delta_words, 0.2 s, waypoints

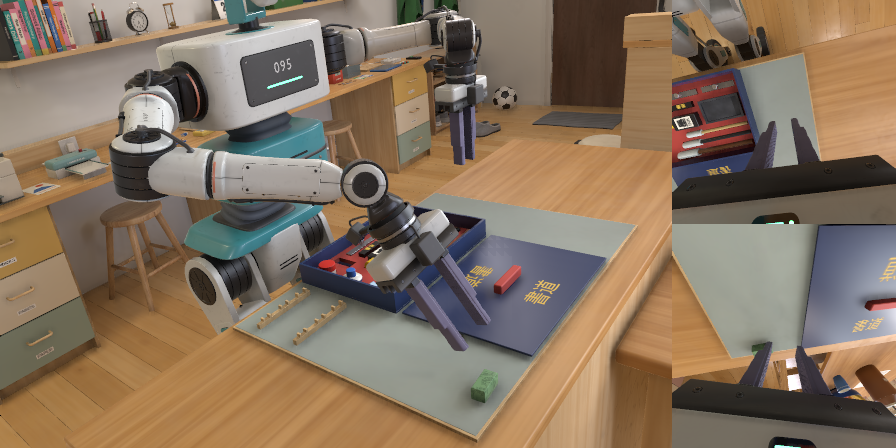R 124 485 667, 47 86 -19, 73 -26 64, 44. L 232 409 1199, 0 100 0, 71 -1 71, 28. Base. Camera 554, -6 41 91, 99 14 0

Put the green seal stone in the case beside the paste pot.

R right 9 down 4 near 31 tipnear 8 ccw 5 tipleft 1 B500500500
